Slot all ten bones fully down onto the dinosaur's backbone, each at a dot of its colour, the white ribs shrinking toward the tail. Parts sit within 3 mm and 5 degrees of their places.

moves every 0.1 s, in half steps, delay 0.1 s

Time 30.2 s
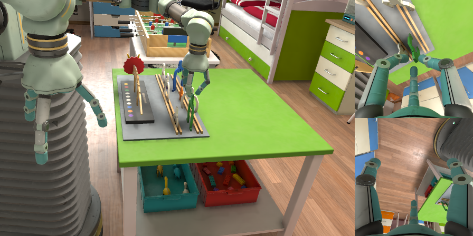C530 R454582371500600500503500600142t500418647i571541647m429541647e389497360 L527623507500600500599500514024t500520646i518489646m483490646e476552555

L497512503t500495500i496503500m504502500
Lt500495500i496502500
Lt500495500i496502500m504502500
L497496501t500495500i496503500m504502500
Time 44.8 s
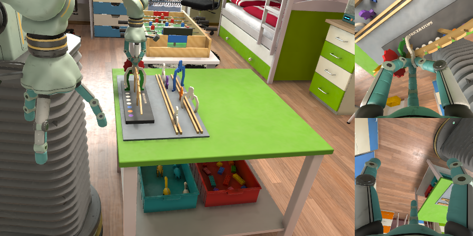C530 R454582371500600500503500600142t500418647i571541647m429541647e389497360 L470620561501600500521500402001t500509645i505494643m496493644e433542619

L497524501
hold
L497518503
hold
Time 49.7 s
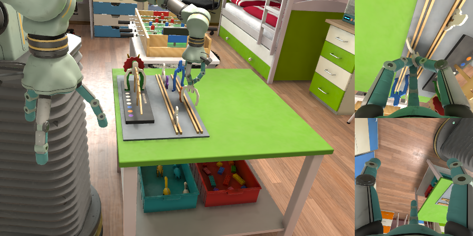C530 R454582371500600500503500600142t500418647i571541647m429541647e389497360 L529626539500600500452500412001t500512646i506496644m495496645e470547575

L414412525500466500500
L404416527500462500500
L397422528499462502500
L395428528499462502500
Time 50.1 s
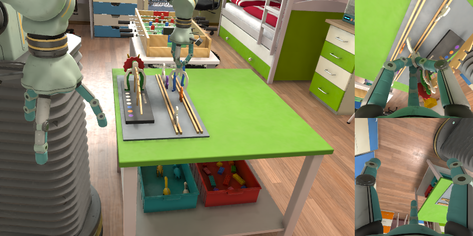C530 R454582371500600500503500600142t500418647i571541647m429541647e389497360 L513609543501600501473501404000t500511645i505495644m496495644e463535587

L393434529499462502500
L390436530499462502500
L387440531499462502500
L387444531499462502500
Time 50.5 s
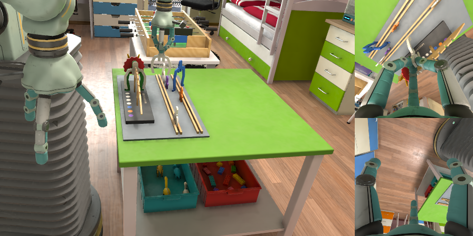C530 R454582371500600500503500600142t500418647i571541647m429541647e389497360 L494597548501600500496500400000t500511645i505495644m496495644e451528601

L391454528501466503500
L400464526501470503500
L425482519499480502500
L452498512
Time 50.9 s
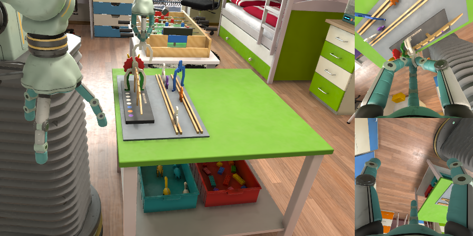C530 R454582371500600500503500600142t500418647i571541647m429541647e389497360 L475590553500600500516500401000t500511645i505495644m496495644e439526611

L475504507499496502500
hold
hold
hold
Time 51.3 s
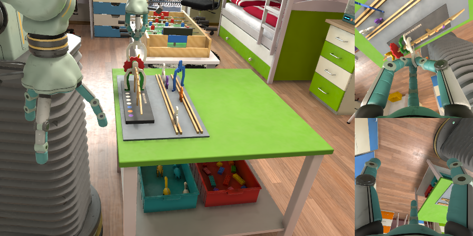C530 R454582371500600500503500600142t500418647i571541647m429541647e389497360 L471590554500600500519500402000t500511645i505495644m496495644e435527614

hold
L498508499
L498524499500498500500
L498550499502496501500
L499570502501494503500e516526498
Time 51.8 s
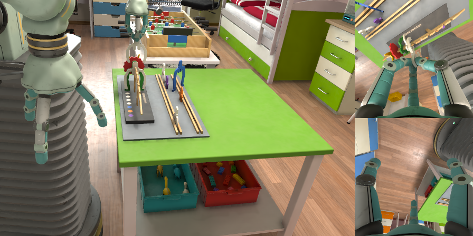C530 R454582371500600500503500600142t500418647i571541647m429541647e389497360 L471592554500600500520500402000t500511645i505495644m496495644e435528614

L499584502
L497586501
L497574501
L497556501
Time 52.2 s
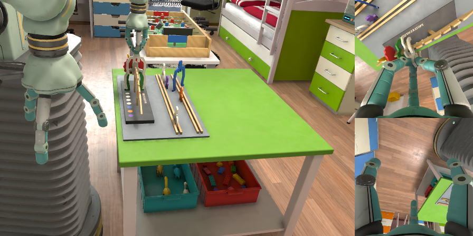C530 R454582371500600500503500600142t500418647i571541647m429541647e389497360 L471604554498600501522501403000t500511645i505495644m496495644e438534614

L498542499499500497500
L498536499
L497538501
L499538502
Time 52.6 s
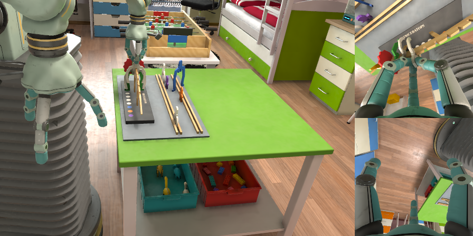C530 R454582371500600500503500600142t500418647i571541647m429541647e389497360 L471615554499600500522501403000t500511645i505495644m496495644e440538614

L499536502
L499530502
L497520501
hold
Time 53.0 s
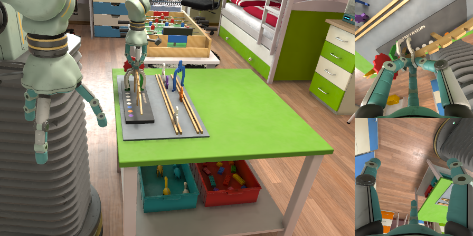C530 R454582371500600500503500600142t500418647i571541647m429541647e389497360 L471620554499600500522500403000t500510644i505495644m496495644e440541614

hold
hold
L498508504t500485492i482512487m518513486
L498498506t500501500i499500500m501500500
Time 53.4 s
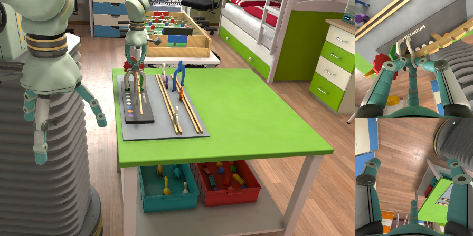C530 R454582371500600500503500600142t500418647i571541647m429541647e390497360 L471620554500600500522500403000t500510644i505494644m496494644e440541614

Lt500502500i501499500m499499500
L498498504t500502500i502499500m498499500
L497496503t500503500i502499499m498499499
L497492503
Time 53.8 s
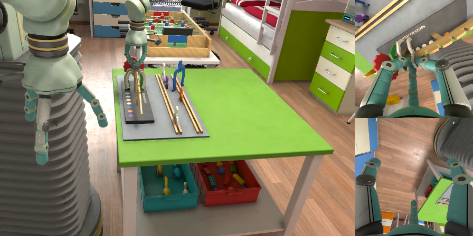C530 R454582371500600500503500600142t500418647i571541647m429541647e389497360 L471620554499600500522500402005t500512644i507493645m494493645e440541614

L497482501
L499472502
L501460507500498500500i503499501m496499501
L505458515500494500500t500501501i505499502m494499501
